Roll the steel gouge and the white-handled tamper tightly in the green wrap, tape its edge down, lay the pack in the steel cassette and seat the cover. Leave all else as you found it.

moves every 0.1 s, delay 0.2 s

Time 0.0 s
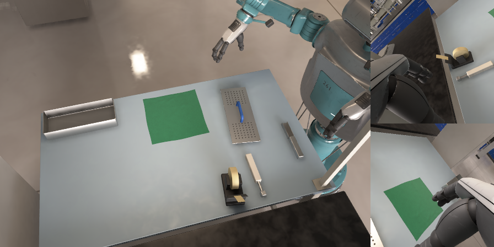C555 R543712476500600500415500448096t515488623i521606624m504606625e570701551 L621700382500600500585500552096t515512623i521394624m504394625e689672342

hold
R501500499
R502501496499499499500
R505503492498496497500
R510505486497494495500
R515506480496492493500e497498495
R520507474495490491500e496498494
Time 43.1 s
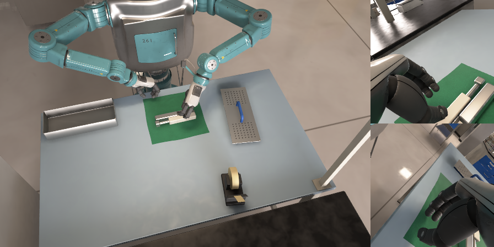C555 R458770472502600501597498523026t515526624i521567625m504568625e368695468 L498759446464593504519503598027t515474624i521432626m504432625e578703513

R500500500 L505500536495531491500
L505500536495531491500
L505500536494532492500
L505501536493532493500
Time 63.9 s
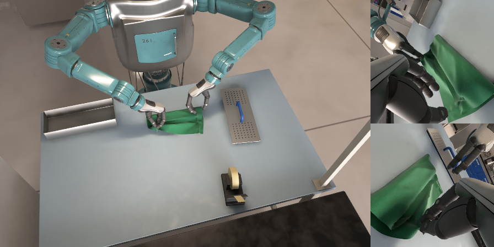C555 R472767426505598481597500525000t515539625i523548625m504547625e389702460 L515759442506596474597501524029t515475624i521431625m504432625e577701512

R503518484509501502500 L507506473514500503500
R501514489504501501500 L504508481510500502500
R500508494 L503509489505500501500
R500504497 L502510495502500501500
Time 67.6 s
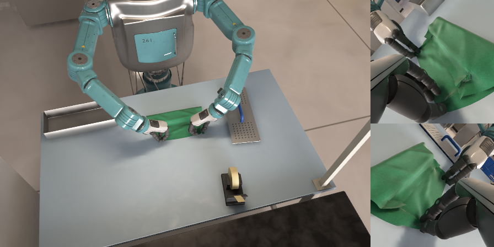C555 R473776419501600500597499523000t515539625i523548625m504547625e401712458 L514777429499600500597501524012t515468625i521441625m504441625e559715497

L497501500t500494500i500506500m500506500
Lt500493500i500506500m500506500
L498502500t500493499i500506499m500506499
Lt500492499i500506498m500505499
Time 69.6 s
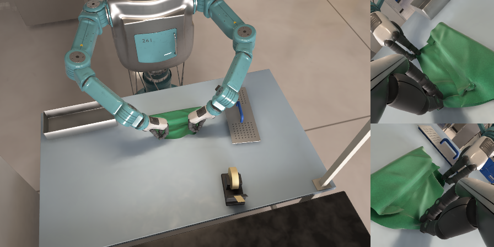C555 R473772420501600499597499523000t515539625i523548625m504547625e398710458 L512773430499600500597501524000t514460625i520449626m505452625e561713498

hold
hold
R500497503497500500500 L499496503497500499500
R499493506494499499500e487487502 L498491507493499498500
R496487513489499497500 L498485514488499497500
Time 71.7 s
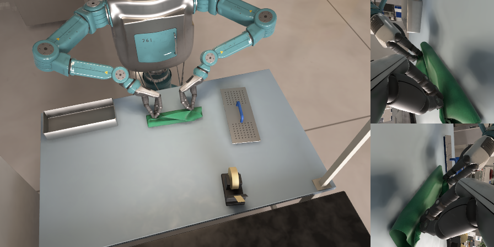C555 R467769444517577439597499526000t515539625i523548625m504547625e368707467 L505769454515577437597501524000t514459625i520451625m505451625e584712520

L501500500
R499500500 L502499500
R498499500 L503499500
R498498499 L504499501
L503499501
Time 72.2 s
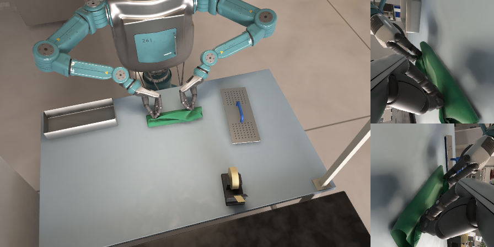C555 R467769444517577439597499526000t515539625i523548625m504547625e368707467 L506769454515577437597501524000t514459625i520451625m505451625e584711521

R499499499 L502499501
hold
R499500500
hold
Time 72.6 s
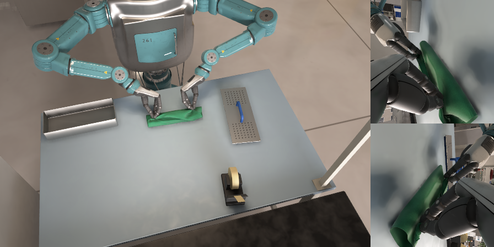C555 R467769443517577439597499526000t515539625i523548625m504547625e368707467 L507769454515577437597501524000t514459625i520451625m505451625e585711522

hold
Lm500505498
Rt501509496i498497498m500502499 Lt502492497i500502499m499499499
R500500501t500496499i500510501m500513501 Lt501505499i501490501m499488500
Rt500487499i500518500m500520500 Lt501515500i501483501m500485500
Rt501486500i500519501m500518501 Lt501517500i501483500m500485500
Ri499515499m500512499 Lt500513500m500488500
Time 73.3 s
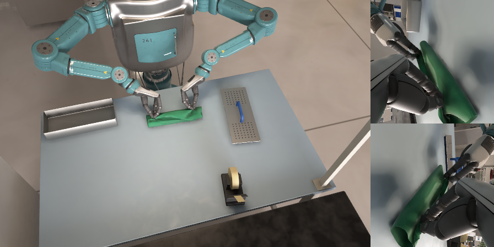C555 R467769444517577439597499526000t515538624i522552626m504553625e368707467 L507769455515577437597501524000t515460624i521447625m504446625e585711522

Rt500495500i499506500m500505500 Lt500505500m500493501
hold
Lm500499500
hold
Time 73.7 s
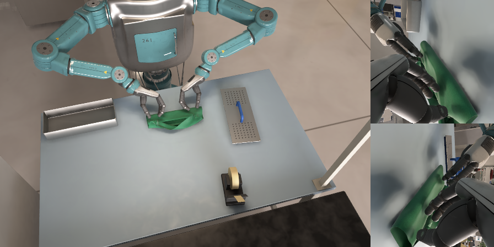C555 R467769444517577439597499526028t515525624i521569625m504568625e368707467 L507769455515577437597501524028t515475624i521432625m504432625e585711522

hold
L500499501
R499499501
R499495501 L500496501
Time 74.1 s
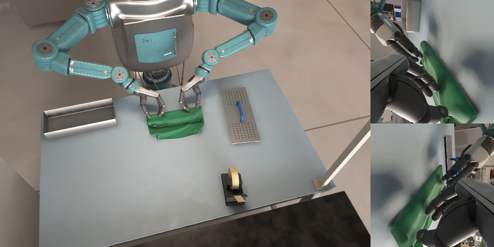C555 R467769444517577439597499526028t515525624i521569626m504569625e368707467 L507769455515577437597501524028t515475625i521432625m504431625e585711522

R500492500 L500492500
R502489497503501501500 L500488497503500501500
R505487494507501502500 L500487493507500502500
R508491491512500503500 L500491488512500503500
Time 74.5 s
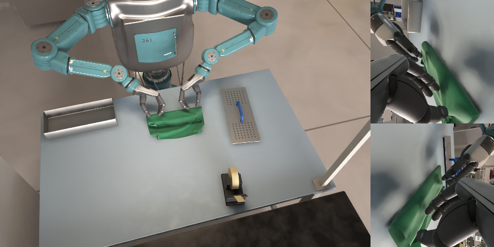C555 R466767444517577439597500526028t515525624i521569626m504569625e368704467 L507766455515577438597501524028t515475625i521432625m504431625e585708522

R510496490516500504500 L500496485516500504500
R510498488517500504500e530469494 L500498484517500504500
R511498487516501504500e523486494 L499498485517499504500
R511499487517501503500e518506492 L499499485517499504500
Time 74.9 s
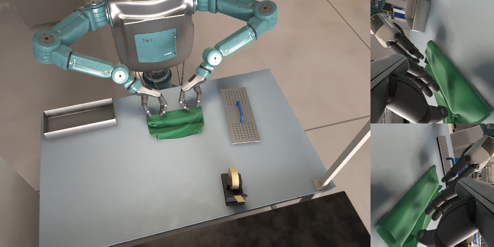C555 R469764441512588454597500525028t515525624i521569626m504569625e377690465 L507764450511587453597501524028t515475625i521432625m504431625e580697516

R511500489518500503500 L499501485517500505500
R510505492515500503500 L499505488515500505500
R507510495511500502500 L498510492511500503500
R503512501506500501500 L498512499506500501500
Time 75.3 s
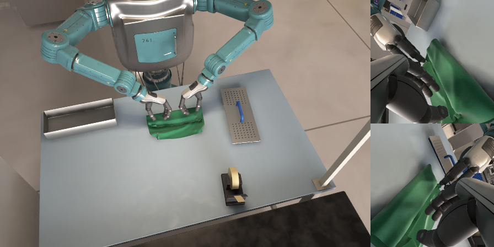C555 R474764436507597476597499525028t515525624i521569626m504569625e385696462 L507764445505597475597501525028t515475625i521432625m504431625e575699510

R499512506 L497512505
R497509511 L498508511
R496505515 L497504515500500501500
R496501517 L496502517e505493506
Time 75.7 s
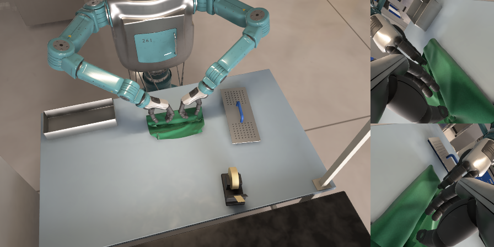C555 R475769437506598483597499525028t515525624i521569626m504569625e386699461 L506769445504598483597501525028t515475625i521432625m504431625e574702509

R496500517 L496501517500500500500
R496500516e496489503 L496501517
R496501516 L496501516
R496501516 L496501515
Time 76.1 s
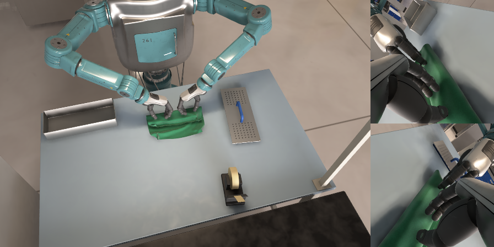C555 R473770444506598483597499525028t515525624i521569626m504569625e383696462 L504770452503598482597501525028t515475625i521432625m504431625e576699511

R496502515 L497501514
R496502514 L497501514
R497499512 L497500513
R495492509 L500493511
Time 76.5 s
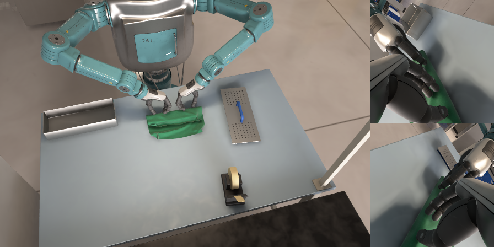C555 R471770451506598483597499524028t515525624i521569626m504569625e382693463 L503770458503598482597501525028t515475625i521432625m504431625e577697513

R492482505 L505483508
R488473499e484489509 L511474505
R484468494 L516468502e510489517
R486472493 L516472500e509490516
